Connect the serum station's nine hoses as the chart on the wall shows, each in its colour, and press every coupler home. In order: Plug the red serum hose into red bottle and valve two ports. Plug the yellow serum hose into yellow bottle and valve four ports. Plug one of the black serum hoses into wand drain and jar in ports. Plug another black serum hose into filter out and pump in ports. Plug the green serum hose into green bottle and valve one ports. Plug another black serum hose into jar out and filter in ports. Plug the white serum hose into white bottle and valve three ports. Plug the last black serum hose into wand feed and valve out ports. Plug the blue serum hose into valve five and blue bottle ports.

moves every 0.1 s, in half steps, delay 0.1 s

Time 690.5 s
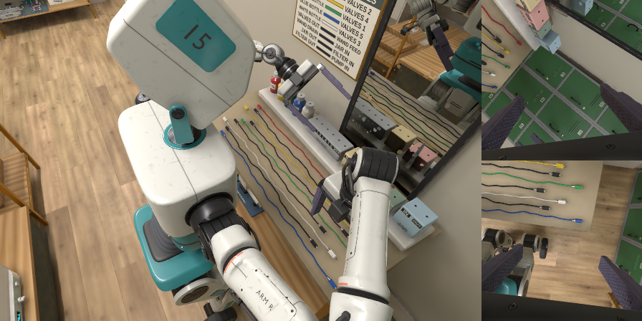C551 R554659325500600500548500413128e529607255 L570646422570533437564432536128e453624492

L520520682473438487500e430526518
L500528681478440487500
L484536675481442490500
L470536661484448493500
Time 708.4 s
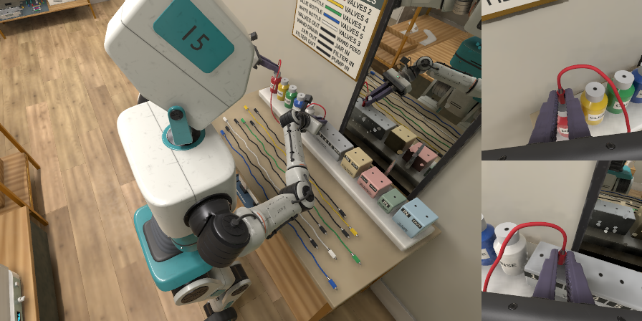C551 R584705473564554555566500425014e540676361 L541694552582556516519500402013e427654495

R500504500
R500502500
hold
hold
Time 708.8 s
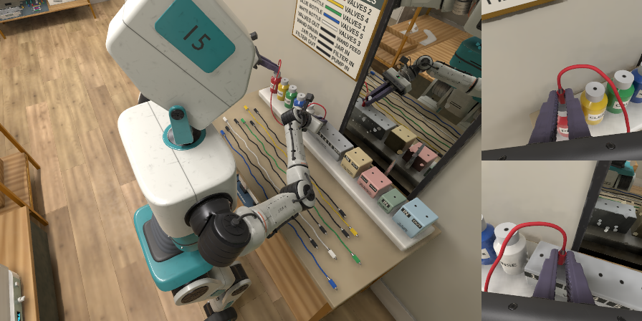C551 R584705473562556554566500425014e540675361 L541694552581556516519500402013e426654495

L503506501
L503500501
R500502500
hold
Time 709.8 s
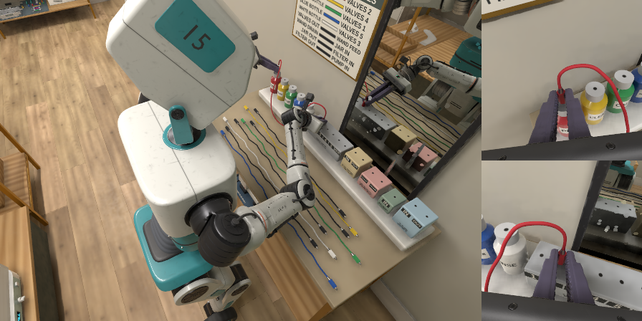C551 R584705473562556554566500425014e540675362 L541694552581556516519500402013e427654495

hold
L502512499
L500512500
hold
hold
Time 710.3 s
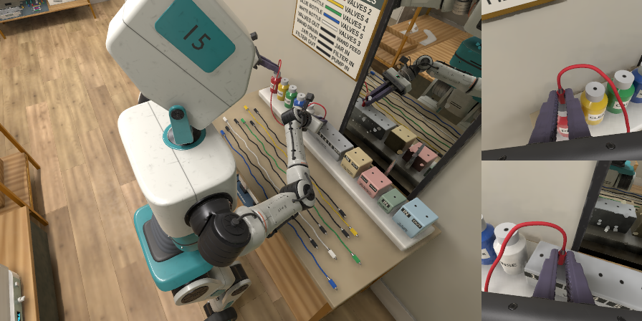C551 R584705473562556554566500425014e540675362 L541694552582556516519500402013e426654495

hold
L500514500
hold
L501514502
L502512499
hold
L499514498
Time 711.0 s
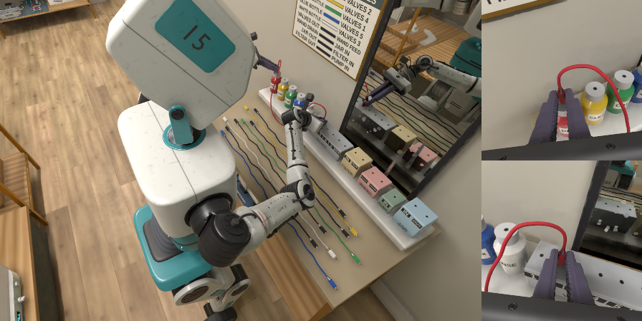C551 R584705473562556554566500425014e540675362 L541694552582556516519500402013e426654495

hold
L499512498
hold
L502514499
L501514497
L500514496
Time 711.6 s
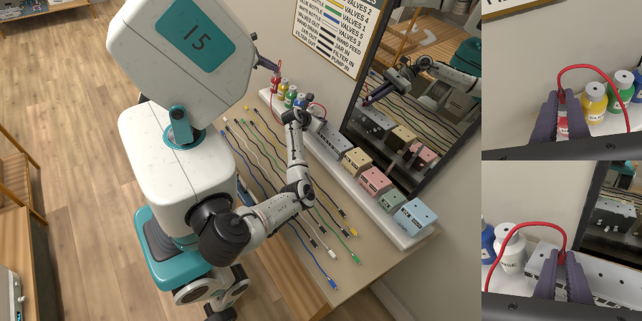C551 R584705473562556554566500425014e540675362 L541694552582555516519500402013e426654495

L498514496
L499514498
L497514499
hold
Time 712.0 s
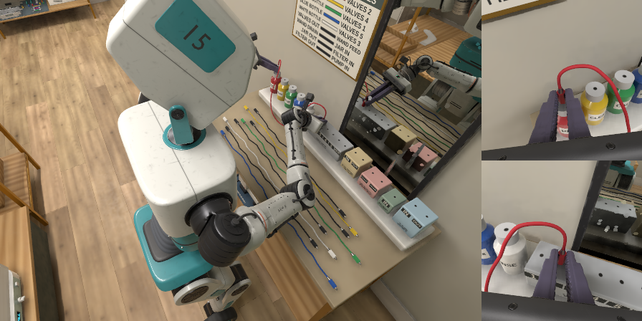C551 R584705473562556554566500425014e540675362 L541694552582555516520500402013e426654495

L498514501
L499514503
hold
L500514504
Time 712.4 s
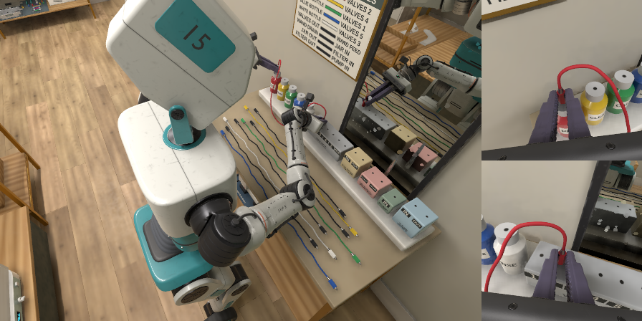C551 R584705473562556554566500425014e540675362 L541694552582555516519500402013e426654495

L502514506
hold
L503514503
L506514504
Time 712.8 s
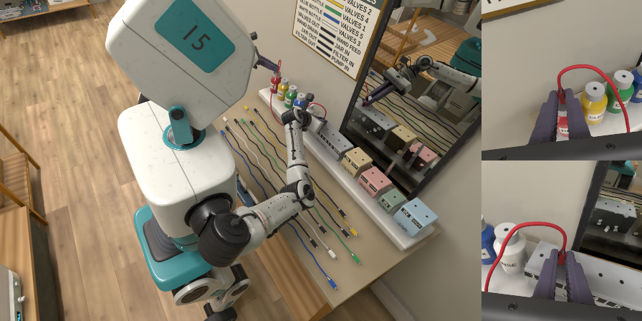C551 R584705473562556554566500425014e540675362 L541694552582556515519499402013e427654495

hold
L507512501
L506512500
L506512498
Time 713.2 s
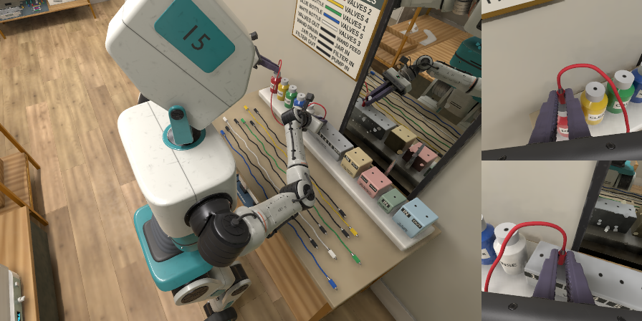C551 R584705473562556554566500425014e540675362 L541694552581556515519500402013e427654495

L505512496
hold
L504512494
L501512493
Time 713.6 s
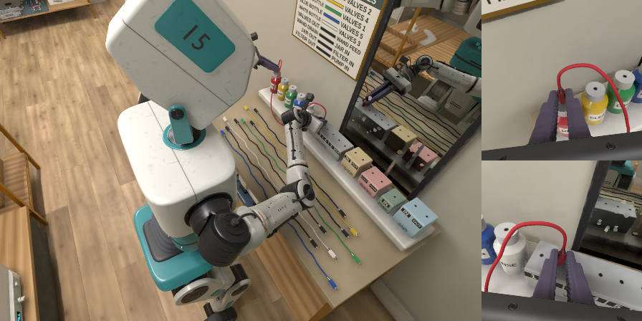C551 R584705473562556554566500425014e540675362 L541694552581556517520500402013e426654495

hold
L499512492
L497514493
hold
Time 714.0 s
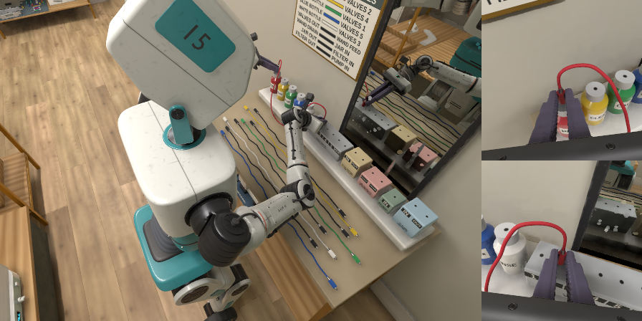C551 R584705473562557554566500425014e540675362 L541694552582555517520501402013e426654495

L498514494
L498516496498500505500
L498516496498498505500
L498516496498498505500
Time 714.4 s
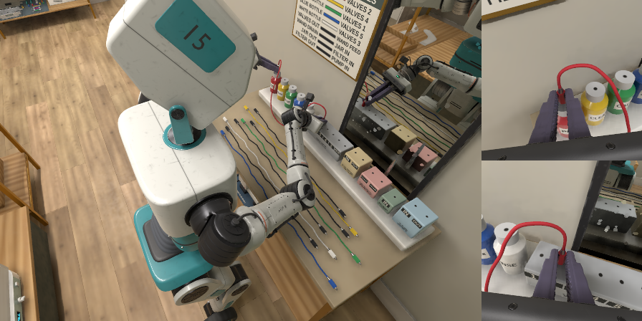C551 R584705473562557554566500425014e540675362 L541694552582555517520501402013e425654495

L499516498498498505500
L497516499497498503500
L496516500
L494516502
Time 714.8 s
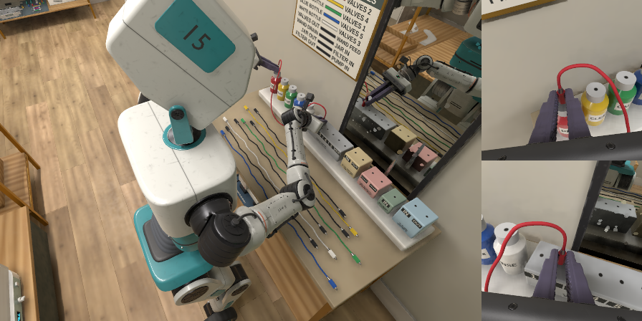C551 R584705473562556554566500425014e540675362 L541694552581555519523500403013e425654495

L496516500
hold
L497516499
hold
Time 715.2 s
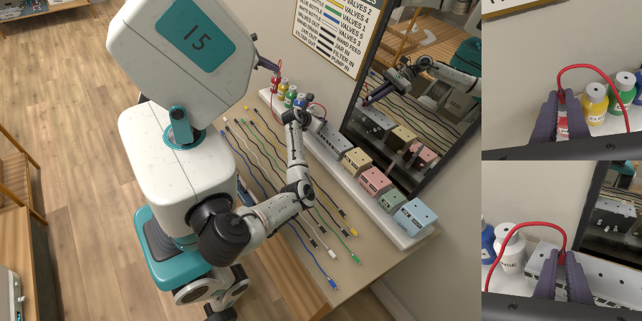C551 R584705473562556554566500425014e540675362 L541694552582555519522500403013e425654495

hold
L496516502
L495516504
L496514506
L495516509
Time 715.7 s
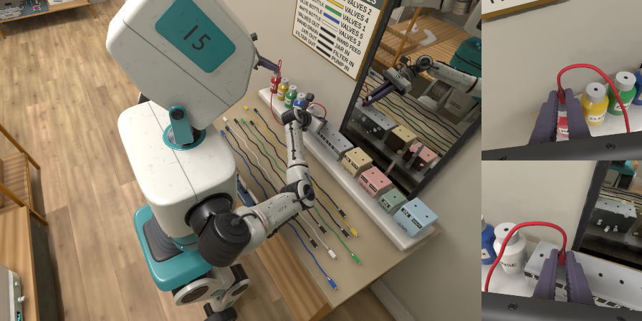C551 R584705473562556554566500425014e540675362 L541694552582555518522499402013e425654495

hold
L496514512
hold
L497514514
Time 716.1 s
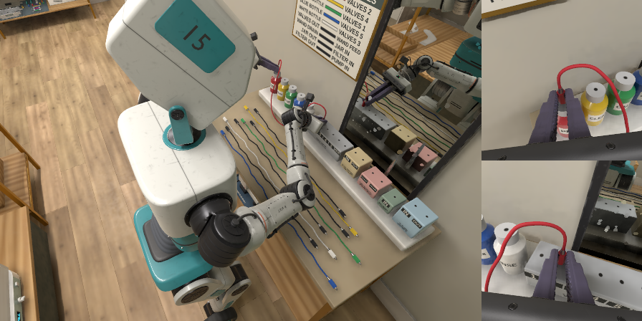C551 R584705473562556555566500425014e540675362 L541694552581556517521499402013e426654495

L500514515
hold
L500514511503498503500
L499512507503502503500
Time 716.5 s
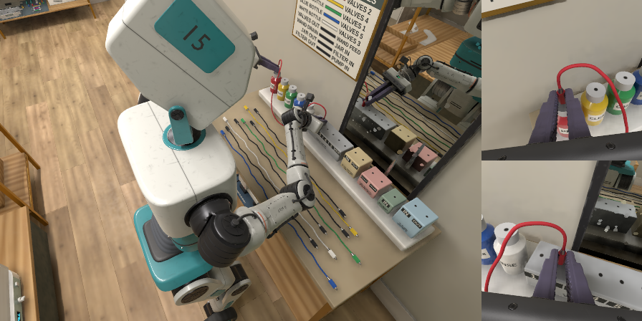C551 R584705473562556555566500425014e540675362 L541694552581556516521498402013e427655495

L497512503503504503500
L497512499503506503500
L497512497
L497514497499504503500
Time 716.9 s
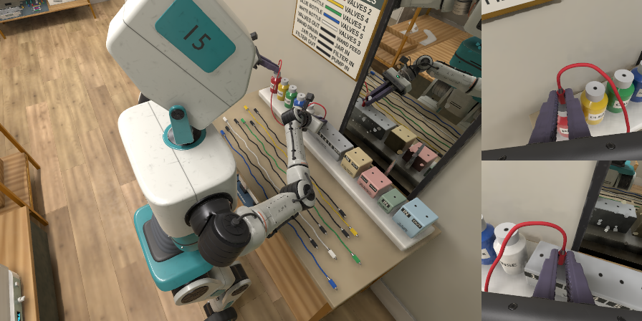C551 R584705473562556554566500425014e540675362 L541694552582556515518500402013e427655495

L496514495
hold
L498514496
L499516498
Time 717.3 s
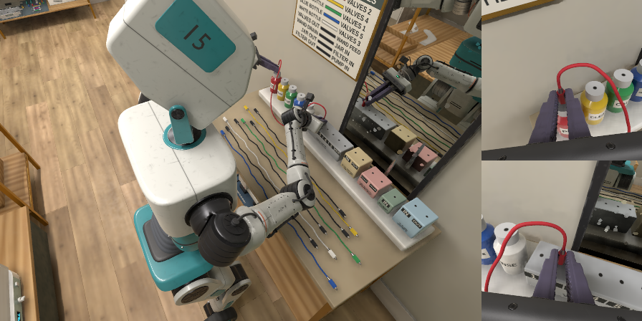C551 R584705473562557554566500425014e540675362 L541694552582555514517500401013e427655495

L499516498498500505500
L497516499500498504500
hold
L499516498
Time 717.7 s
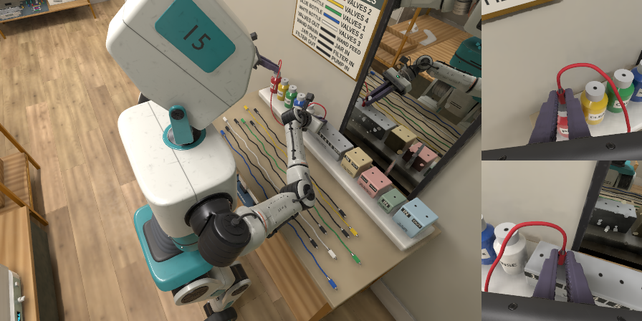C551 R584705473562556554566500425014e540675362 L541694552582555515517501402013e427655495

hold
L498516496
L500516496
L501516493
hold
L500516489
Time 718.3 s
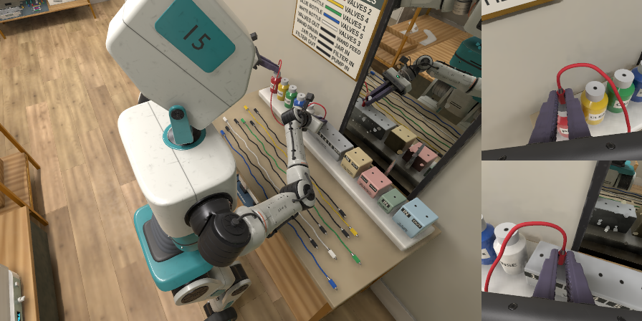C551 R584705473562556554566500425014e540675362 L541694552582555515518501402013e427655495

L501516487
hold
L500514485
L499516481
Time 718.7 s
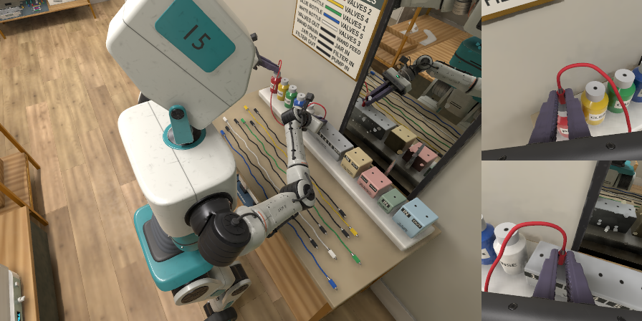C551 R584705473562557554566500425014e540675362 L541694552582555517519502402013e426655495

L498516479
hold
L501516487495502504500
L501514491497500503500
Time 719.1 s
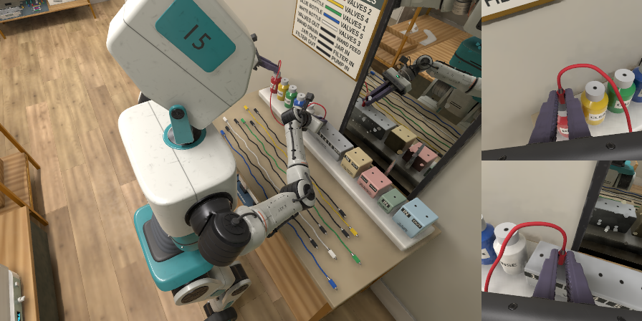C551 R584705473562557554566500425014e540675362 L541694551582554518519503402013e425655495

L503512497497496503500
L502510499495494504500
L503510501497494503500
L502510504498494501500
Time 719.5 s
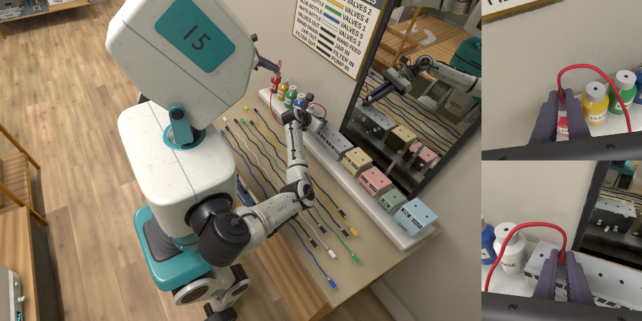C551 R584705473562556554566500425014e540675362 L541694552581555520523502403013e425654495

hold
L499512503
L499512503501498502500
hold
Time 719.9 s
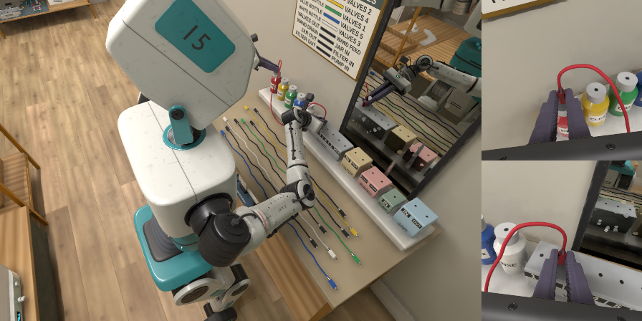C551 R584705473562556554566500425014e540675362 L541694552581555521525501403013e424654495

L497514503
L495514504
hold
L491514506
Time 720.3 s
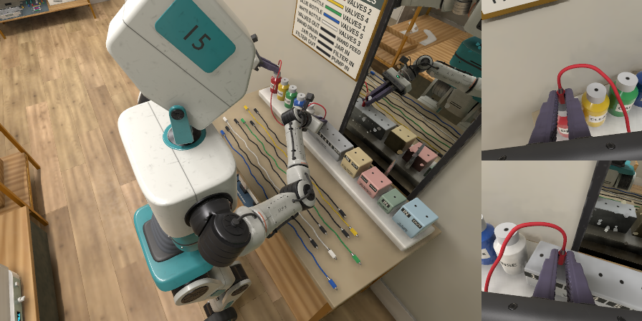C551 R584705473562556554566500425014e540675362 L541694552581554522526501403013e424654495

L490514506
L488514507
L487514510
hold
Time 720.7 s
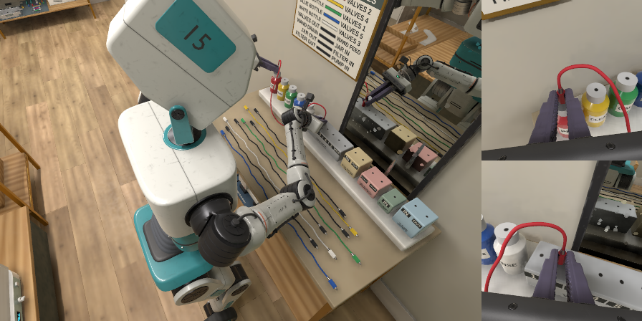C551 R584705473562557554566500425014e540675362 L541694552582554522525501403013e423654495

L491516506
L493516505500500506500
L494516502500504506500
hold
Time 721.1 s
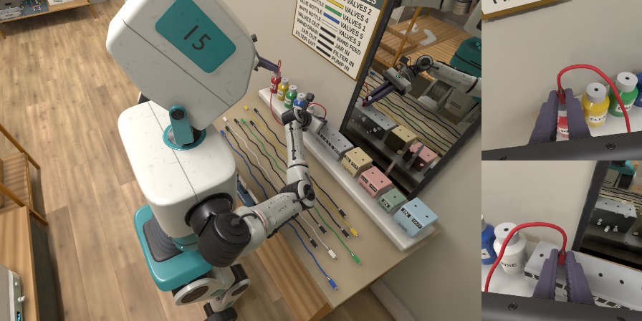C551 R584705473562556554566500425014e540675362 L540694552582554521525501403013e424654495

L494516502500502504500
L493516505
L490516506
L489516509
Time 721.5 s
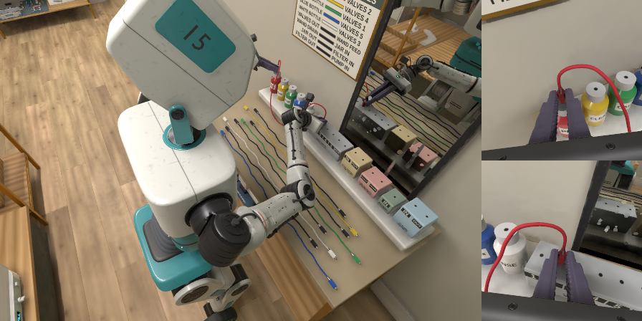C551 R584705473562556554566500425014e540675362 L540694552582554519522501403013e424655495

L487516512
L488516513
L487516516
L486516519
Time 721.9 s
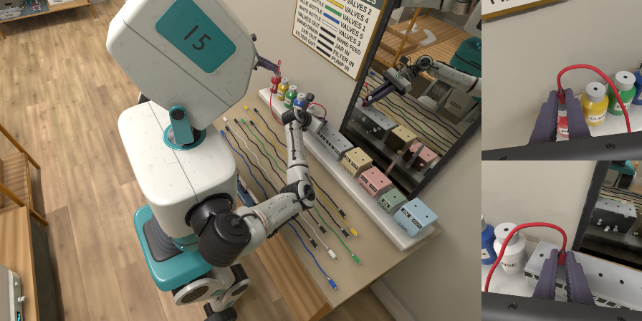C551 R584705473562556555566501425014e540675361 L540694552583553518521500402013e425655495

L485516521
L486516519503498507500
L489516515505502507500
L491516510505504507500
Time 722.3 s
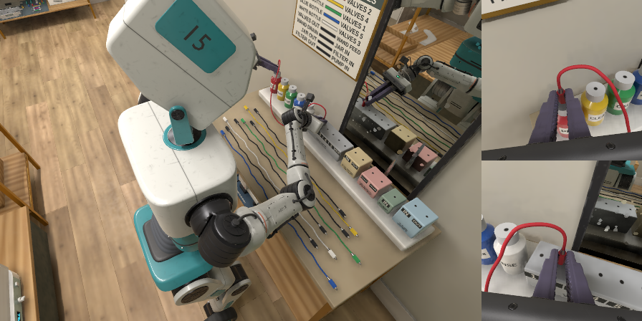C551 R584705473562556555566501425014e540675361 L540694552583554516520499402013e425655495

L491516506502506506500
L494514502502506506500
L496516500502506506500
L497516497
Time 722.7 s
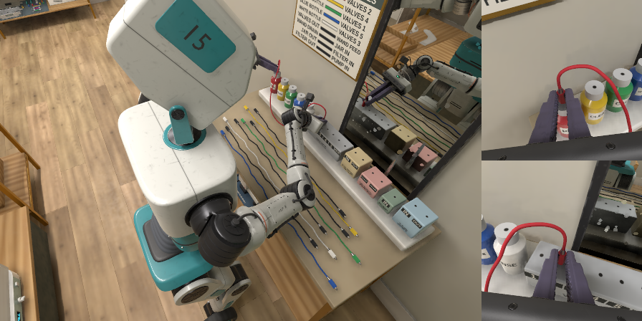C551 R584705473562557554566500425014e540675362 L540694552583554513515501401013e427656495

hold
L498514496
L499516498
hold
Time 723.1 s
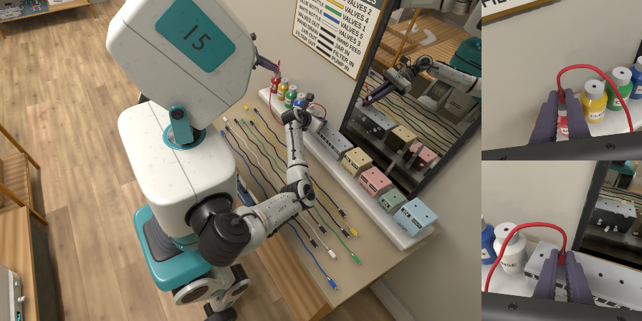C551 R584705473562557554566500425014e540675362 L540694552583554513514502401013e427656495

hold
L500514500
L503514501
L504514500
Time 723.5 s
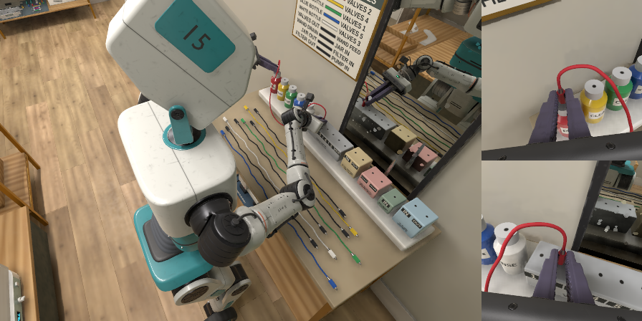C551 R584705473562556554566500425014e540675362 L540694552583555512513502401013e427656495

L506514500
L509514501
L512514502
L513512501
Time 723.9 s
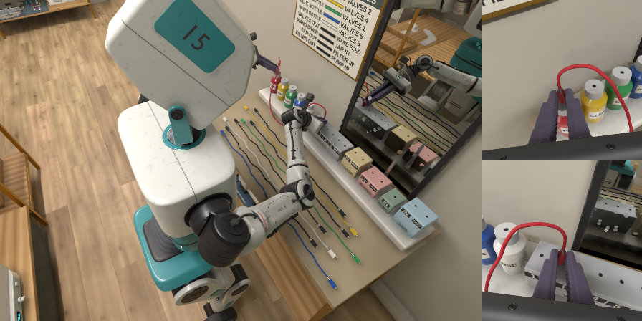C551 R584705473562556554566500425014e540675362 L541694552582555512513501401013e428656495

L506512498
L503512497
L501512497
hold
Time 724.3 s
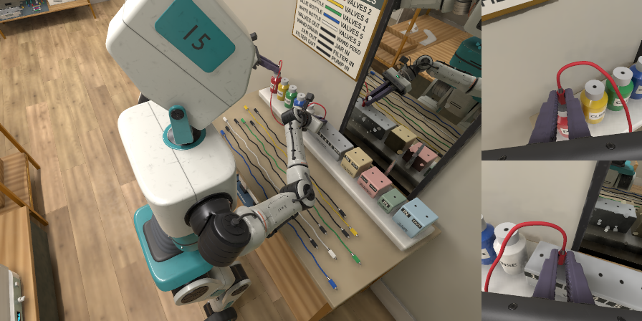C551 R584705473562556554566500425014e540675362 L541694552583555513514502401013e428656495

hold
L501512497
L501512497499498503500
hold
L499514498
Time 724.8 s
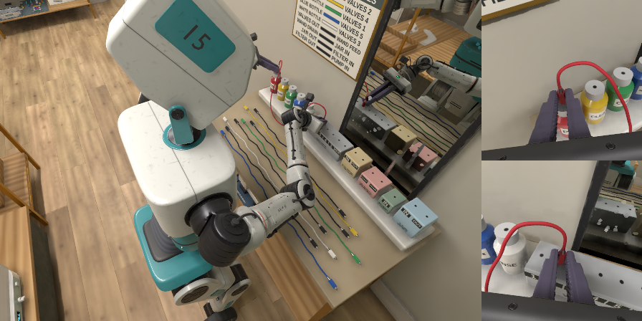C551 R584705473562557554566500425014e540675362 L541694552582555514515502401013e428656495

L501514497
L503514497
L507514495499500503500
L509514494
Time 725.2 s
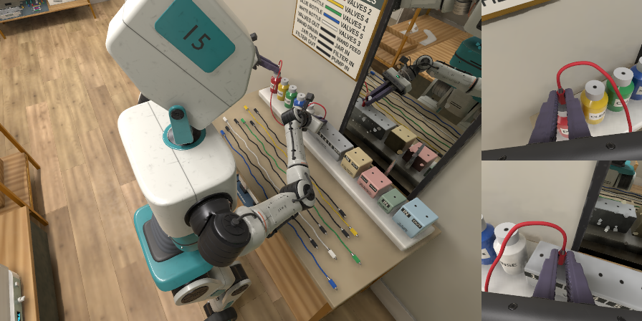C551 R584705473562557554566500425014e540675362 L541694552583555514515502401013e428656495

L510514494
L512514493
L513514490
L515514490
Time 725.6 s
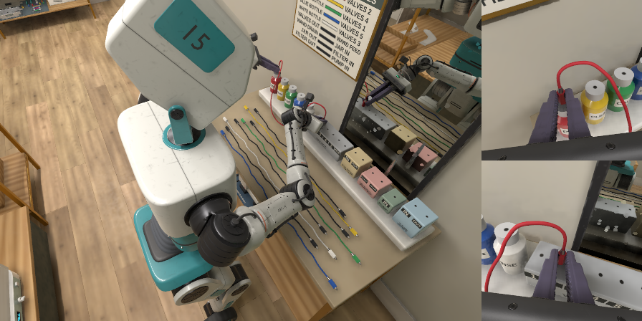C551 R584705473562556554566500425014e540675362 L541694552582555514516502401013e428656495

L516512487
L514512486
L510512487496500500500
L508512488496500500500
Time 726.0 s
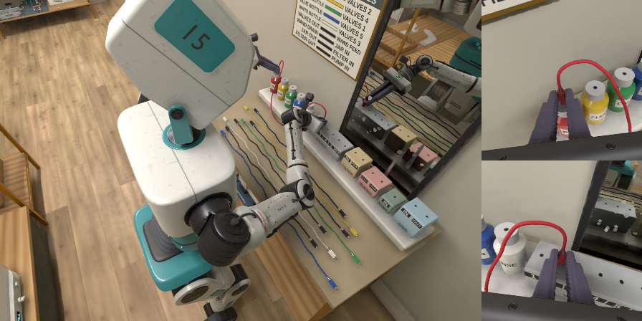C551 R584705473562556554566500425014e540675362 L541695552582555516517503401013e427656495

hold
hold
L510524487
L510534487
L510544487
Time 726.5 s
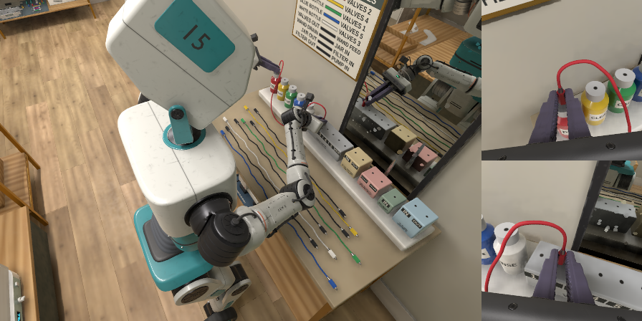C551 R584705473562556554566500425014e540675362 L541695552582555516518503402013e427656495

L510548487
L510550487
L510548487
L510538487
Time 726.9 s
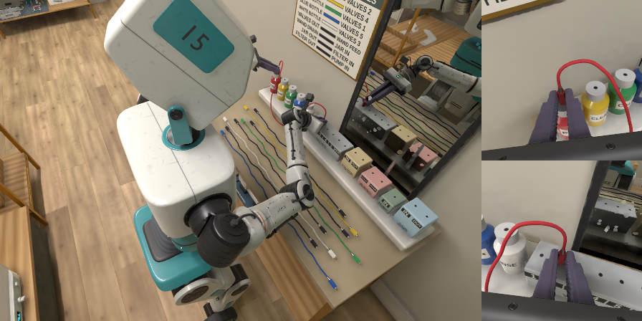C551 R584705473562556555566500425014e540675362 L541695552584552517518502402013e426657495

L510528487
L510520487
L510516487
hold
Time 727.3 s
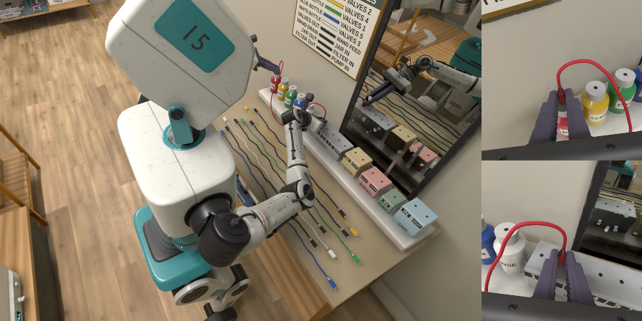C551 R584705473562556554566500425014e540675362 L541695552583554516518502402013e427657495

hold
L510526487
L509536490
L509544490
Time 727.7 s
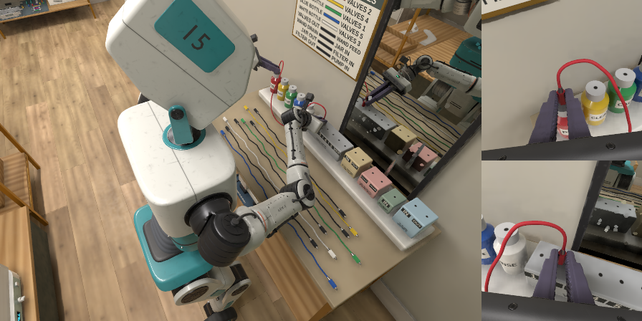C551 R584705473562556554566500425014e540675362 L541695552583554516518502402013e427657495

L509550490
L509552490497502508500
L509550490
L509540490
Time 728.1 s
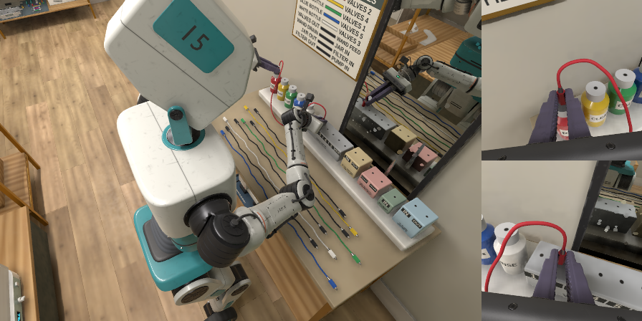C551 R584705473562556555566500425014e540675362 L541695552584552517518502402013e426658494

L509530490
L508524488
L508518488
hold
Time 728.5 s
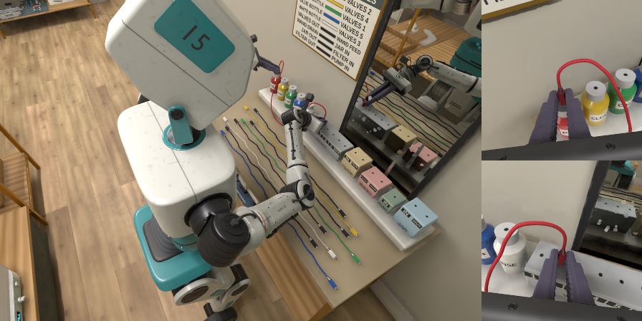C551 R584705473562556554566500425014e540675362 L541695552583554517518502402013e427657495

hold
L508516488497504503514
L508512488497504503509
hold
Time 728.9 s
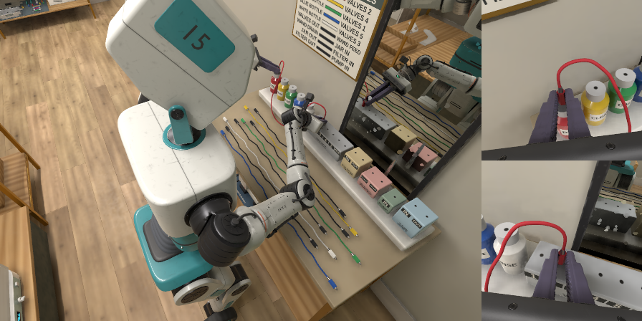C551 R584705473562557554566500425014e540675362 L541695552582554516518502402014e427657495

hold
hold
hold
hold
L497498508
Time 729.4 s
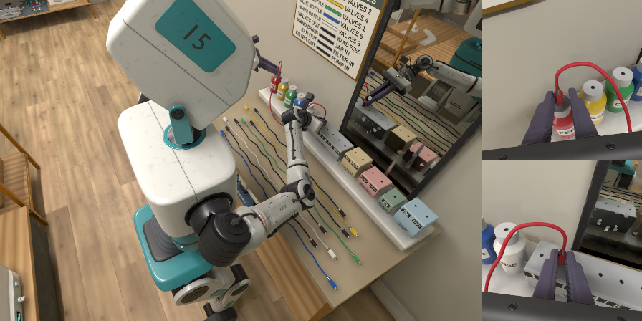C551 R584705473562557554566500425014e540675362 L542696551582555515517502401024e428657495

L493494514
L494494513
hold
hold
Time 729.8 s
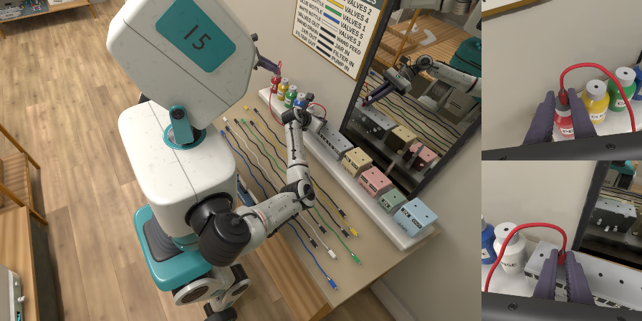C551 R584705473562557554566500425014e540675362 L541695552582556514516501401022e428657495

hold
hold
hold
L501502502
hold
